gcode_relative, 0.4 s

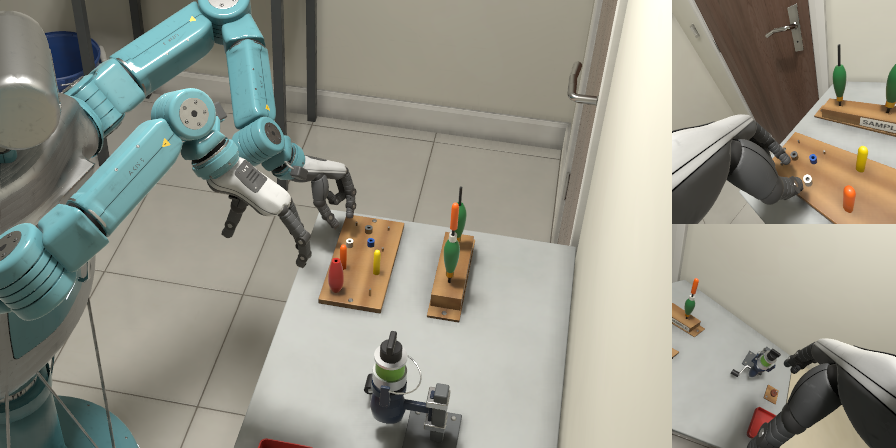R 567 3 325, 0 0 -100, 100 0 0, 96, tips 15 -12 123, 21 106 124, 4 106 125. L 526 368 69, 39 -15 -91, -34 -94 0, 12, tips 15 -28 124, 15 -66 126, 6 -43 74. Camera 1115 -1017 1374, -30 69 -66, 91 40 1

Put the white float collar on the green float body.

T2 G91 G1 X8.7 Y-3.2 Z-21.9 A0.0 B0.0 C0.0 S12.2
